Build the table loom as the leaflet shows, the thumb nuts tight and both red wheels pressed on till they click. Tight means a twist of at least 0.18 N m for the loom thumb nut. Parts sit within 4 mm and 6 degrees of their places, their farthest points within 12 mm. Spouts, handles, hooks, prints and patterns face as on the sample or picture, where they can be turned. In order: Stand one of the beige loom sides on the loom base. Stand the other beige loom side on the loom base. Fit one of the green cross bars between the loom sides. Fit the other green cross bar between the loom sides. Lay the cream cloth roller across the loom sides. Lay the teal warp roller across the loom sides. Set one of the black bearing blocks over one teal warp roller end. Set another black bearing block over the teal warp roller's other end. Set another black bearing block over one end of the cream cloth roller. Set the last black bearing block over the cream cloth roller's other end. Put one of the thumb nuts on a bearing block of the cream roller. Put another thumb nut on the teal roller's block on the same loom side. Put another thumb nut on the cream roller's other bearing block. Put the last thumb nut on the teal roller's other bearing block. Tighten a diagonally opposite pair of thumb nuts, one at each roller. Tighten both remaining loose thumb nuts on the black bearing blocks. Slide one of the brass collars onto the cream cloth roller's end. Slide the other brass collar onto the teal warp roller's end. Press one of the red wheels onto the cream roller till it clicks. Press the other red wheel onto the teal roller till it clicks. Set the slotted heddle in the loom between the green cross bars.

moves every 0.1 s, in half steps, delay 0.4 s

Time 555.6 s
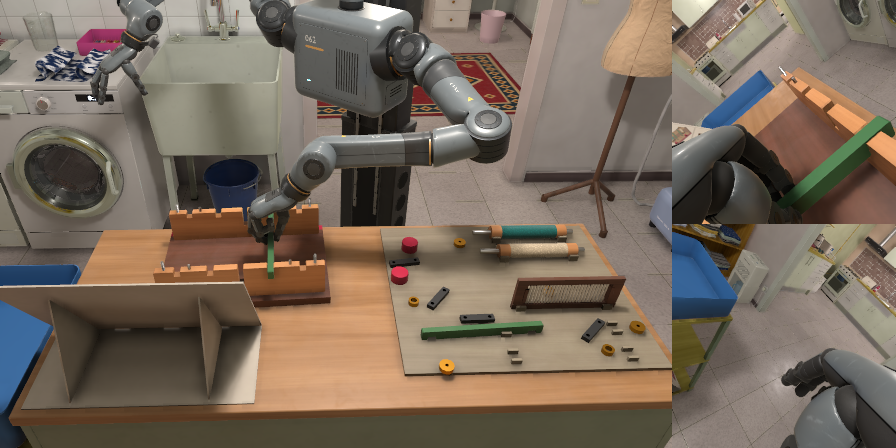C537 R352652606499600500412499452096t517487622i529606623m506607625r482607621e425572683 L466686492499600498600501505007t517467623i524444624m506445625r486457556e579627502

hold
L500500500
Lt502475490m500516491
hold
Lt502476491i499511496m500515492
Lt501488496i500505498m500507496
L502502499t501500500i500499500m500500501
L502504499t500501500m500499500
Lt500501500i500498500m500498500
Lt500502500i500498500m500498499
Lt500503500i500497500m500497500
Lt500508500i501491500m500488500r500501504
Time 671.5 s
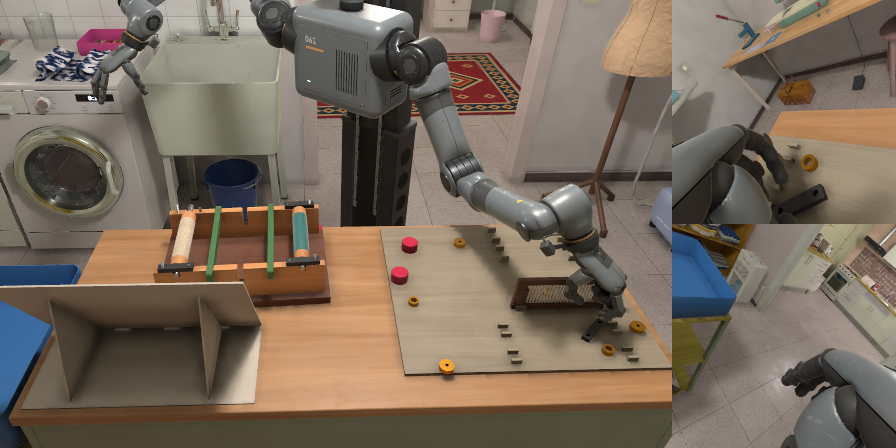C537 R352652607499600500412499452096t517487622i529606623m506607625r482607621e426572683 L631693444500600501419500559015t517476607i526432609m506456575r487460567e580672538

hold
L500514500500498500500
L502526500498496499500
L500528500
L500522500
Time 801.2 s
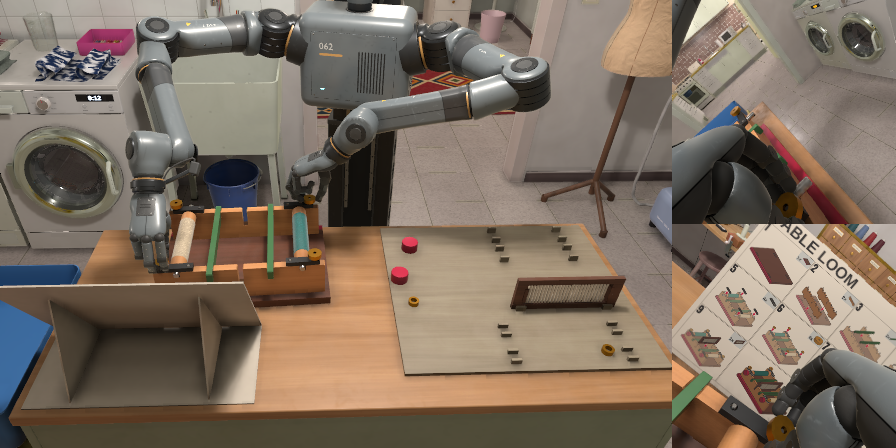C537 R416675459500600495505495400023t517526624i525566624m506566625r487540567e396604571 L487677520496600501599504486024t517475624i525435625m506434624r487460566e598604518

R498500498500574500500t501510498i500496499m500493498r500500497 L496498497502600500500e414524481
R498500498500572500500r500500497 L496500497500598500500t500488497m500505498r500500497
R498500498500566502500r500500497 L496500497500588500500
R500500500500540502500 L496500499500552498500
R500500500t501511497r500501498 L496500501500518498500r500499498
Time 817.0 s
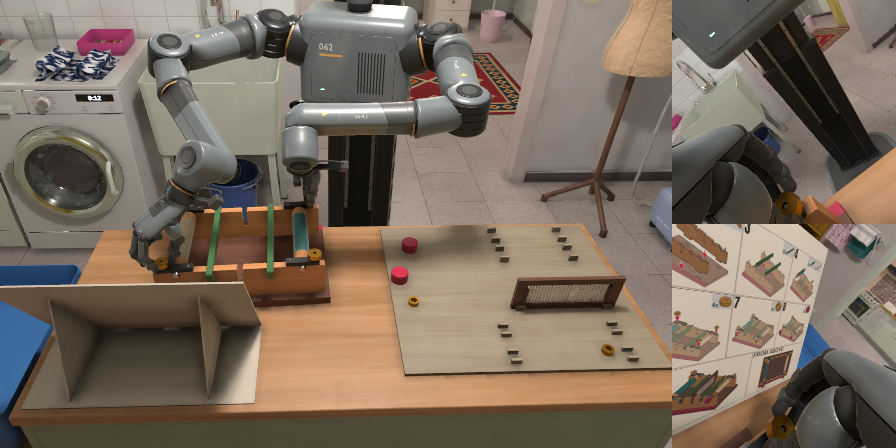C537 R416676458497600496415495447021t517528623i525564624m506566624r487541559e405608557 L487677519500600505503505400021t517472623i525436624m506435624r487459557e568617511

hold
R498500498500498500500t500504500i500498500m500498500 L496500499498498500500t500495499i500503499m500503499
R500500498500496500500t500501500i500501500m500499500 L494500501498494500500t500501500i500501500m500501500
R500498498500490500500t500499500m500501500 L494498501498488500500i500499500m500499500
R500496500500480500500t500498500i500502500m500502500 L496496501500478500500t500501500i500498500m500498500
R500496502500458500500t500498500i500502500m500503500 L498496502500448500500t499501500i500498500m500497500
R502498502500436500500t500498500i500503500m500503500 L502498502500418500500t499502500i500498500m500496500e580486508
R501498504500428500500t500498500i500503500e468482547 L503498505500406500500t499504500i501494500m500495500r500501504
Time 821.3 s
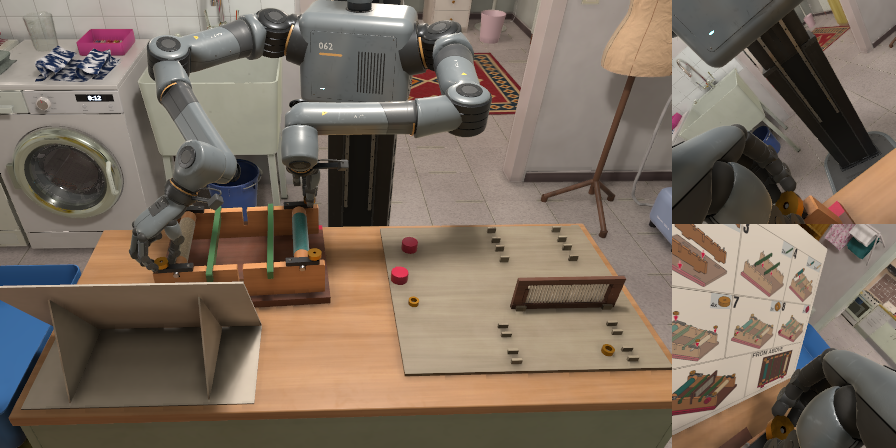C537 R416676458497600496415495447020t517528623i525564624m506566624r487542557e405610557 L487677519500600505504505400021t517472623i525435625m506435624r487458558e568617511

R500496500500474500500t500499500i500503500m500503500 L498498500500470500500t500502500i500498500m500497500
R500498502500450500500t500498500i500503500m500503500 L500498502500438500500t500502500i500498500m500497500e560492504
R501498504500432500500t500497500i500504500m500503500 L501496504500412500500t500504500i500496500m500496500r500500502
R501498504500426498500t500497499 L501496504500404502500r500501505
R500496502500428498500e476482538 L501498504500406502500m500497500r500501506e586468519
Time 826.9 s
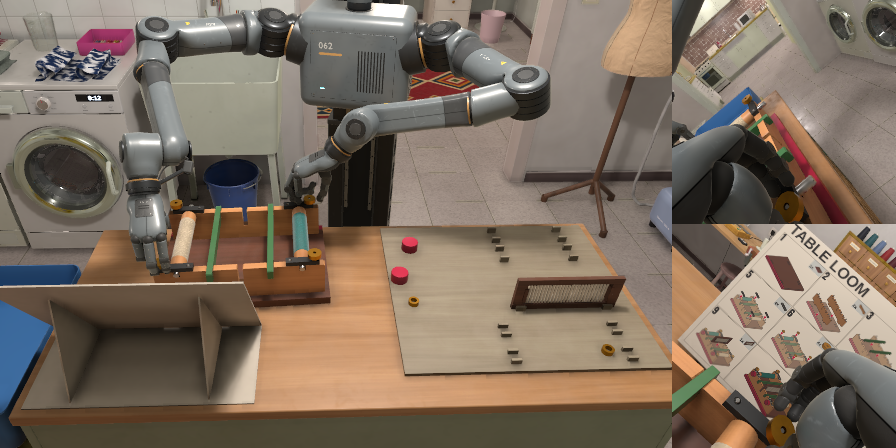C537 R416676459501600495520495402033t517522623i526571624m506572625r487540566e396603570 L486677520496600500600504504034t517479624i526428624m506428624r487460566e600611519

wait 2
R502498500500502500500t500504500i500496500m500495500 L502498500500502502500t500495500i500504500m500505500
R502496500500504500500 L502496500502506502500
R500496500500512500500t500504500i500496500m500495500 L500496502502512502500i500504500
R498498500500522500500t500504500i500495500m500495500 L500496502500522500500t500496500i500504500m500505500
R500500498500536500500t500499500 L500498502498544498500t500501500i500504500
R500500498500548500500t501503499i500499500m500498499e503504496 L498498500498562498500i500504500e469482483
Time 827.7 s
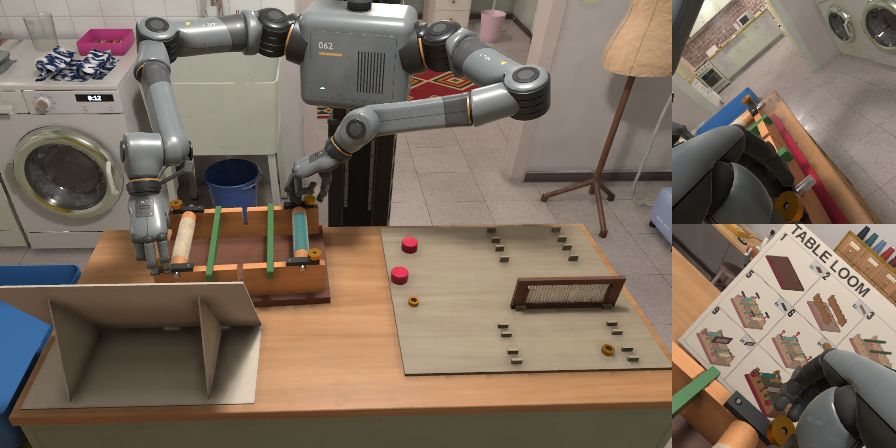C537 R416676459501600495519495402032t517522623i526571625m506571625r487540566e396603570 L487677520496600500600504503033t517478624i526428624m506429624r487460566e601610519

R500500498500556500500t501507498i500499499m500498498r500500498 L500498500500572500500t500496499i500501500m500501499e470524486
R500500498500564500500t501511498i500498499m500497498r500500497 L504500501502586500500t500490498i500502499m500502499r500499498
R502498498498570500500t501511498i500497499m500496498 L504500499502594500500t501486497i500504499m500504498r500500497
R502500498498572500500m500495498r500500497 L502500498500596500500t501489498
R500500498500574500500t501510498i500495499m500493498r500500497e532510453 L500502498500598500500t501489498i499506499m500507498r500500497
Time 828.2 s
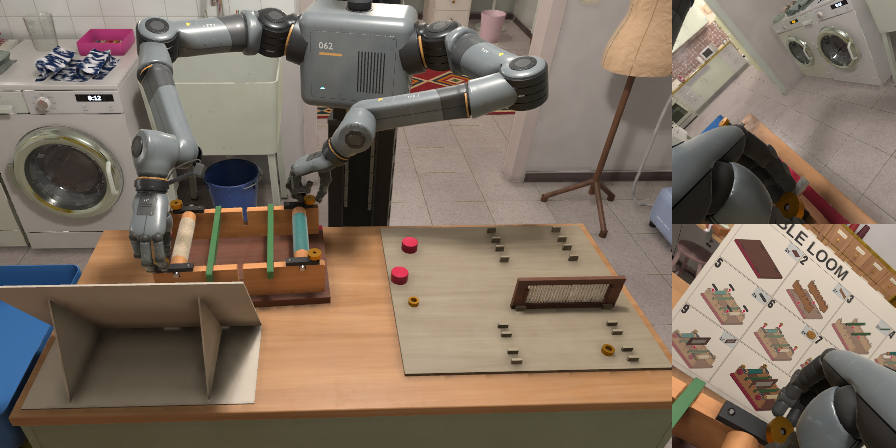C537 R416675459500600495493495400024t516525623i525565625m506565625r487540566e396603570 L487677520496600501596504472024t517476624i525435625m506435625r487460566e596605517

R498500498500574500500 L500502498500598500500i499507498r500500497
R500500500500562502500r500500497 L502502498500582500500
R500500500502532502500t502511497 L502502498498544498500t500489497r500500497
R500500500502510500500
Rt502508499i500498500m500495499r500501498
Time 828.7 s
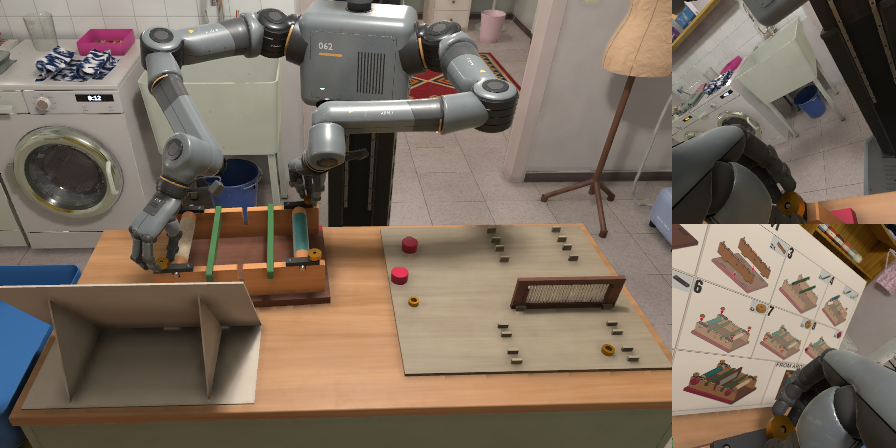C537 R416675458498600496434495425021t516528623i525564624m506565624r487540562e401607563 L487677519498600505540505409021t517472623i525435625m506435624r487460563e579615512

Rm500496499r500501498 Lt501489497r500499498
hold
Rt501508498r500501499
Li500505498r500499499
R500502498
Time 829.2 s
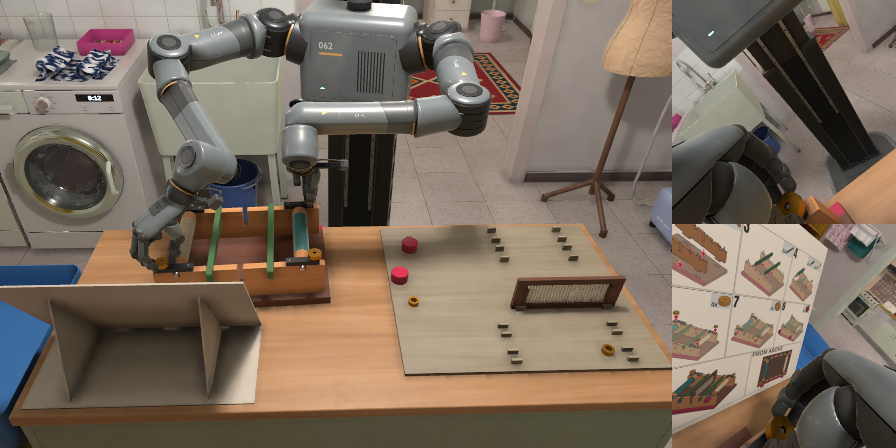C537 R416675458496600497415495448020t517528623i525564624m506565624r487541559e405608557 L487677519500600505503505400020t517472624i525435624m506436624r487460559e568617511

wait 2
R502502498500498500500 L498502500500498500500t501490498i500504499m500506498r500499499
R503502496500496500500t500503499i500499499m500498499 L496502499500496500500t501496499i500502500m500502499
R502500498500490500500t500499500i500501500m500501500 L496500499500490500500t500501500i500499500m500499500r500501500
R502498500500480500500t500498500i500501500m500501500 L496498499500478500500r500501501
R502498500500458500500t500498500i500502500m500502500 L498498502500448500500t499502500i500499500m500498500e553488502
R502498502500436500500t500497500i500502500m500502500e469484543 L500498502498418500500t500502500i500498500m500498500e538490502
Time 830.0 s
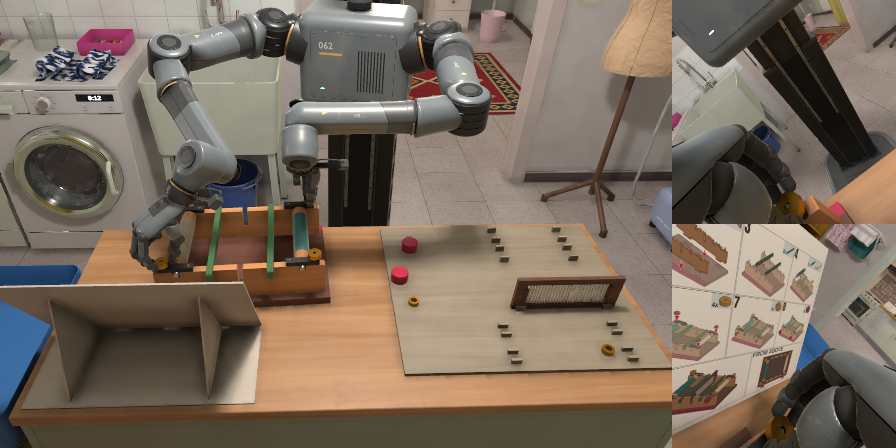C537 R416675458496600497415495447021t517527623i525564625m506565625r487542557e405608557 L487677519500600505504505400020t517472623i525435624m506436624r486458557e568617511

R499498504500428500500t500495500i500505500m500505500 L503496505500406500500t500505500i500496500m500495500
R499498504500428498500t500495500i500505500m500505500r500499504 L503496507499404504500i501494500m500495500r500501504e592476521
R500498502500430498500t500497500r500499505 L501498506500408502500i500497500m500496500r500502506
R498498502500436498500t500499500i500502500m500501500r500499505 L499498504500414502500r500502506
R496500501500440498500t500501500i500501500r500499505e493484515 L500502500500420502500m500499500r500501505
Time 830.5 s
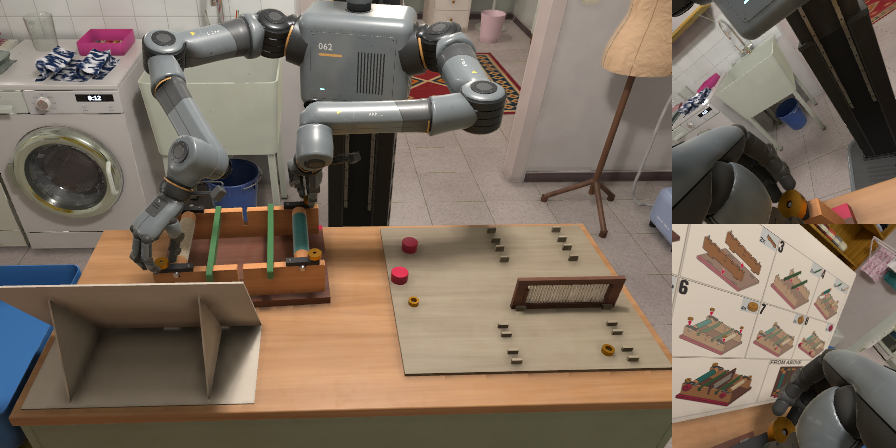C537 R417675458497600496436495423026t517525623i525566624m506568625r487542557e401607563 L486677519500600504542504409025t517475624i525433624m506434624r487458557e578615512

R498504502498442500500r500499505 L500504500500426502500r500500504
R497504504498448500500 L502506500500432502500
R500504502500468500500 L502504500500456502500i500499500
R502500500500488500500
hold
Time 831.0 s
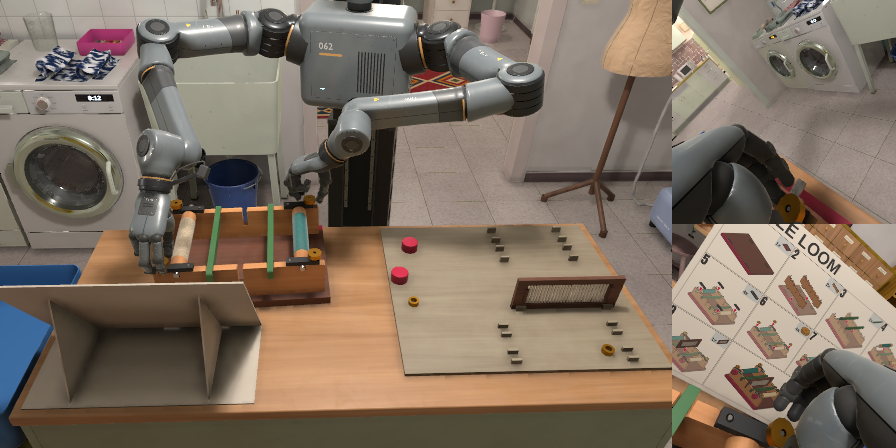C537 R417675459500600496495496400035t517521623i526571624m506572625r487541563e396603570 L487676520497600502596503471034t517479624i526429624m506428625r487460564e597607517

hold
hold
hold
hold
R500498502
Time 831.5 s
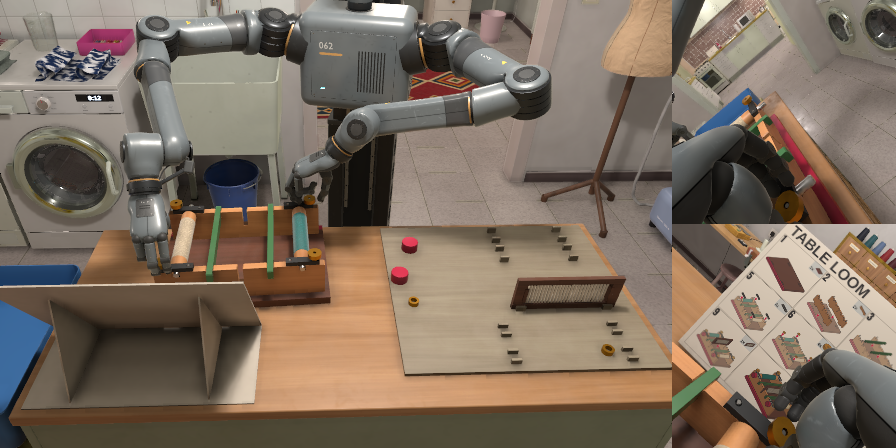C537 R417676459501600495520494402034t517522623i526572624m506572625r487540566e396602570 L487677520496600501600504504035t517479624i526428624m506428625r487460566e601610519

R500498502
hold
hold
Rt500504500i500496500m500494500 Lt500495500i500504500m500505500
R500498500502504500500 L500498502500504500500i499509500
R500498498500514500500t500504500i500496500 L500498502500512500500t500495500i499506500m500505500
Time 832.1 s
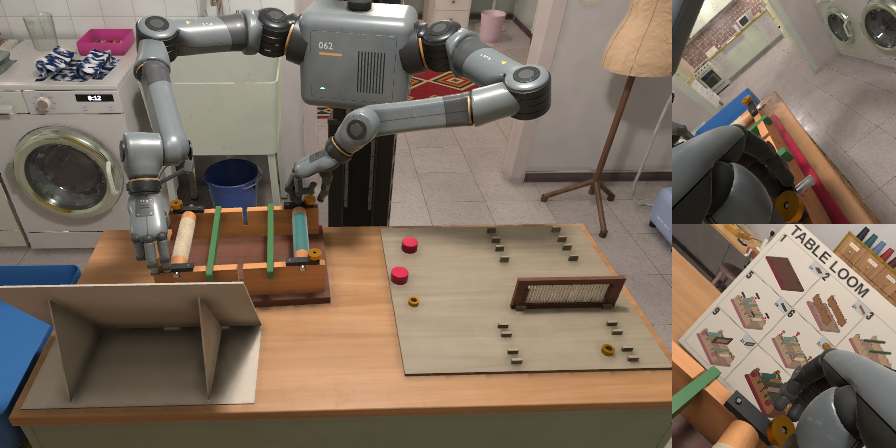C537 R416676459501600495520495402034t517522623i526572624m506572625r487540566e396602570 L487677520496600500600504503035t517479624i526428624m506428625r487460567e601610519

R500498498500524500500t500504500i500496500m500495499 L500498502500522500500t500496500i500504500m500505500
R500500500500544500500t500499500i500496500e498518502 L500498500500538500500t500496500i500502500
R500500498500566502500t500501500i500501500m500499499e498538500 L500498500500554500500t500499499i500499500m500501499
R500500498500580502500t501505499i500500499m500498499r500500499 L500498498500564500500t500494499i500502500m500502499r500500499e466500485
R500500498500592500500t501509498i500498499m500496498r500500497 L500500498500572500500t500490497i500504499m500504498r500500497
R502500498498596500500t501511497i500496499m500494498 L502500498502576500500t500488497m500505498
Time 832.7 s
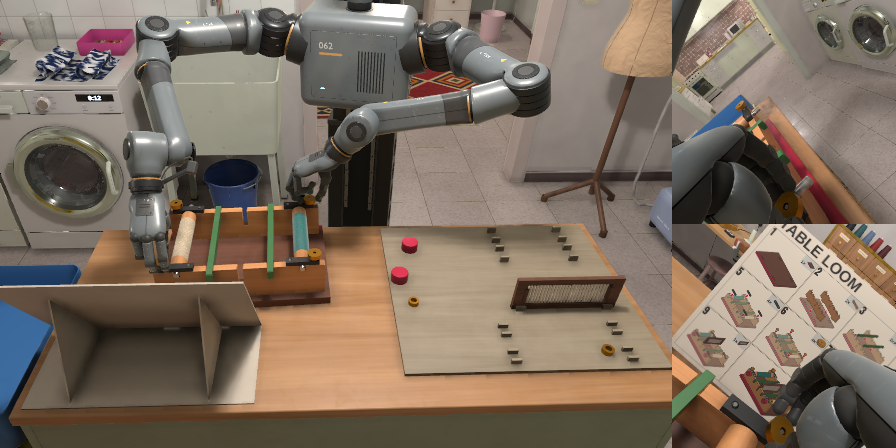C537 R416675459501600495510495401025t517525623i525567624m506566625r487540566e396602570 L487677520496600501600504494024t517474624i525435624m506434625r487460567e600608519

R501502496500598502500r500500497 L501500496502578500500t500487497i500505499m500506498r500500497
R498500498500576502500t501510498i500496499m500492498r500500497 L498500498500560500500t500489497r500500497
R500500500500536502500m500493498r500500497 L500500498500528498500r500500497
Rr500500497 L500500500500508498500r500500497
R500500502t501508498i500498500m500494498r500500497 Lt499491498r500500497
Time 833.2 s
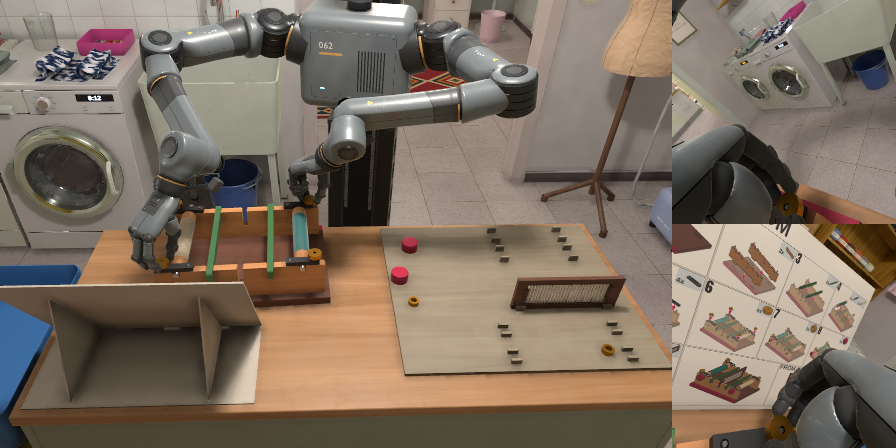C537 R416675459498600496438495422021t516528623i525565624m506566624r487540564e399610564 L487677520496600503578505438020t518472623i525436624m506435624r487460564e591609515

Rt501506499i500499500m500495498 Lt499493499i500503499m500504499
Rr500501498 Lt499492498i500503499r500499498
Rt500503499m500497499r500500499 L498500500500498500500t500496499i500502499m500502499
R500502498500498498500t500501500i500500499m500500501r500500501 L496502499498496500500t500500499i500501500m500501500r500500501
R502500498500492498500t500499500i500501500m500501500 L496500499498492500500t500501500i500499500m500499500
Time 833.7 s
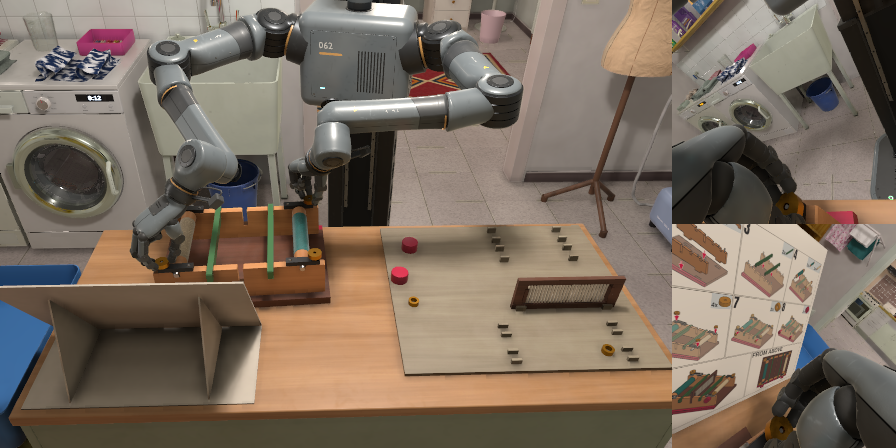C537 R416675458496600496415495447020t517528623i525564624m506565624r487540560e405612558 L487677520497600504558505419020t518472623i525436624m506435624r487460560e584613513

R502498500500486500500t500499500i500502500m500502500 L498498500500488500500t500501500i500498500m500498500e506490501
R500498502500464500500t500498500i500502500m500502499 L498496502500470500500t500501500i500497500m500497500
R500498502500432500500t500497500i500503500m500503500e464480546 L500496502500444500500t500502500i500497500m500497500
R499496504500412500500t500497500i500503500m500503500 L501498504500428500500t499504500i501494500m500495500r500500503
R499496504500406498500t500497500 L501498506498426500500r500500505
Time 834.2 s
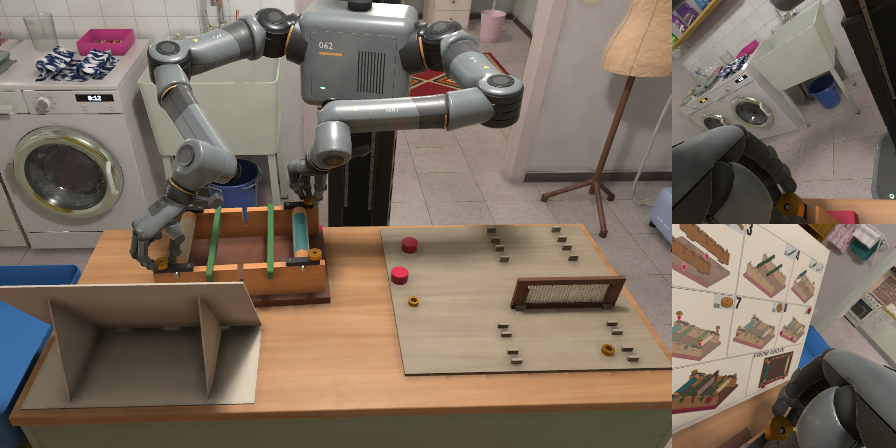C537 R416675458497600497417495445023t516526623i525565624m506566625r487540559e404612558 L487677519498600504561504421022t518474623i525436624m506435624r487460559e585613513

R499498504500412498500t500499500i500502500m500503500r500500502 L499498504500432500500t499502500m500497500r500500505
R498502502498424498500t500499500i500502501r500500504e490472520 L500502500502440502500r500500504
R498506502500432498500i500502501r500500505 L500506498500448502500
R498502502500444500500i500502501r500500505 L502506498500456500500r500500502
R502500502498470500500i500501500 L502504500500474500500
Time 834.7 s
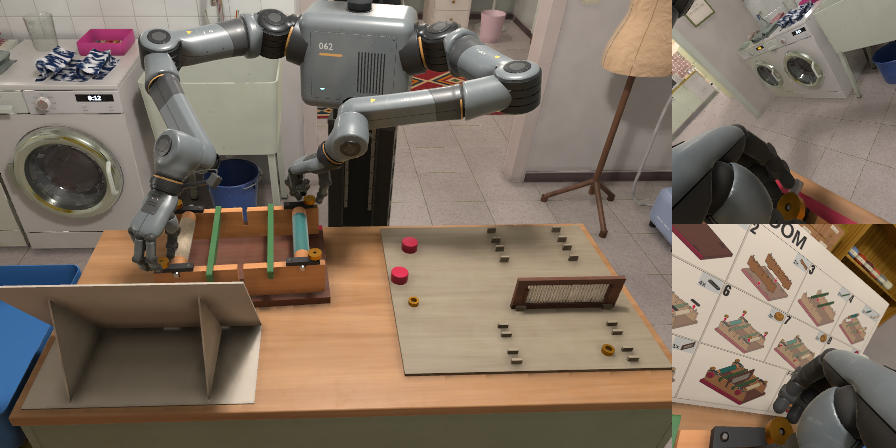C537 R417675459499600496465496406030t516523623i526569624m506570625r487540559e397608569 L487676520497600501592503461032t518478623i526430624m506430624r487460562e594605516

R500500500498490500500r500500502 L500500500
R498500502
hold
R500500500
Ri500499500m500499500
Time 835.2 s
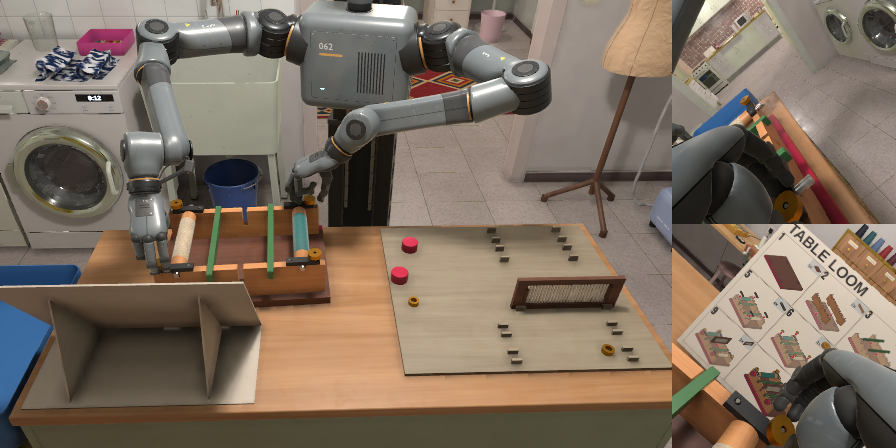C537 R416675459501600495520495402033t516522623i526571625m506572625r487540566e396604571 L487677520496600501600504503034t517478623i526428624m506428624r487460566e600608519

R502500500500502500500t500504500i500495500m500495500 L500500500
R500500498500504500500
R500500498500510500500t500504500i500495500m500495500
R500500498500518500500t500503500i500495500m500495500
R500500498502538500500t500501500i500499500m500499500e497514504
